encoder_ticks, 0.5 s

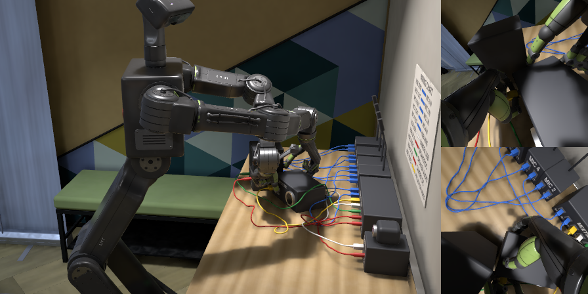R joints 79 -8 -97 53 -96 65 -122, 494 144 87, -51 14 -85, 86 16 -48, 70, tips 15 5 124, 24 89 125, 6 90 125, -10 41 66, -21 39 60. L joints 82 2 -122 90 -102 102 28, 406 99 32, 32 15 -93, 30 -95 -5, 7, tips 17 -33 106, 18 -64 109, 6 -45 62, -10 -43 56, -22 -42 50. Torso joints 461. Base. Camera 120 -1507 794, 6 94 -35, 100 -6 0
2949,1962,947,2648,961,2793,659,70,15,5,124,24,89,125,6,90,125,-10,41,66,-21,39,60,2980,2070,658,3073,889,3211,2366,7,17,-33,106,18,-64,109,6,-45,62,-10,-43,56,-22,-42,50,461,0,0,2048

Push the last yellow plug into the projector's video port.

2949,1963,947,2650,961,2793,662,70,15,5,124,24,90,125,6,89,124,-10,41,66,-21,39,59,2981,2072,658,3066,887,3209,2357,0,21,-61,85,26,-30,81,6,-45,62,-10,-43,56,-22,-42,50,461,0,0,2048
